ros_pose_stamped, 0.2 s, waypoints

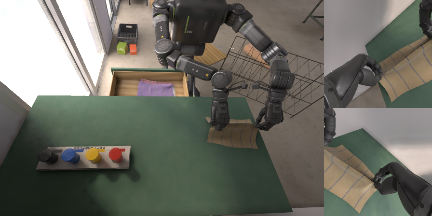R 684 41 898, 1 2 -100, 100 7 1, 0, tips 16 42 122, 23 54 125, 6 55 124, -10 43 56, -22 41 51. L 683 244 898, 1 -2 -100, -100 7 -1, 0, tips 15 -42 123, 24 -54 125, 6 -55 124, -10 -43 56, -22 -42 51. Base. Camera 1011 -266 1529, -55 6 -83, 3 100 6
right_pose: {position: {x: 0.6839, y: 0.0412, z: 0.8982}, orientation: {x: -0.683, y: -0.730, z: -0.011, w: 0.005}}
right_gripper: {position: 0.0000}
right_thumb: {thumb_x: 0.0157, thumb_y: 0.0424, thumb_z: 0.1221}
right_index: {index_x: 0.0232, index_y: 0.0541, index_z: 0.1246}
right_middle: {middle_x: 0.0059, middle_y: 0.0547, middle_z: 0.1239}
right_ring: {ring_x: -0.0098, ring_y: 0.0428, ring_z: 0.0561}
right_little: {little_x: -0.0218, little_y: 0.0414, little_z: 0.0509}
left_pose: {position: {x: 0.6830, y: 0.2443, z: 0.8983}, orientation: {x: 0.682, y: -0.731, z: 0.011, w: 0.002}}
left_gripper: {position: 0.0000}
left_thumb: {thumb_x: 0.0151, thumb_y: -0.0419, thumb_z: 0.1230}
left_index: {index_x: 0.0241, index_y: -0.0539, index_z: 0.1250}
left_middle: {middle_x: 0.0062, middle_y: -0.0547, middle_z: 0.1242}
left_ring: {ring_x: -0.0101, ring_y: -0.0429, ring_z: 0.0557}
left_little: {little_x: -0.0217, little_y: -0.0420, little_z: 0.0509}
base: {forward: 0.0000, left: 0.0000, turn_left: 0.000}

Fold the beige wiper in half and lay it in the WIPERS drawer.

right_pose: {position: {x: 0.6826, y: 0.0405, z: 0.9179}, orientation: {x: -0.683, y: -0.730, z: -0.010, w: 0.004}}
right_thumb: {thumb_x: 0.0168, thumb_y: 0.0493, thumb_z: 0.1200}
right_index: {index_x: 0.0221, index_y: 0.0492, index_z: 0.1227}
right_middle: {middle_x: 0.0060, middle_y: 0.0513, middle_z: 0.1220}
right_ring: {ring_x: -0.0099, ring_y: 0.0430, ring_z: 0.0559}
right_little: {little_x: -0.0211, little_y: 0.0415, little_z: 0.0516}
left_pose: {position: {x: 0.6823, y: 0.2429, z: 0.9178}, orientation: {x: 0.682, y: -0.731, z: 0.011, w: 0.003}}
left_thumb: {thumb_x: 0.0161, thumb_y: -0.0520, thumb_z: 0.1191}
left_index: {index_x: 0.0222, index_y: -0.0471, index_z: 0.1222}
left_middle: {middle_x: 0.0059, middle_y: -0.0503, middle_z: 0.1224}
left_ring: {ring_x: -0.0100, ring_y: -0.0431, ring_z: 0.0557}
left_little: {little_x: -0.0213, little_y: -0.0418, little_z: 0.0513}
base: {forward: 0.0000, left: -0.0001, turn_left: 0.000}
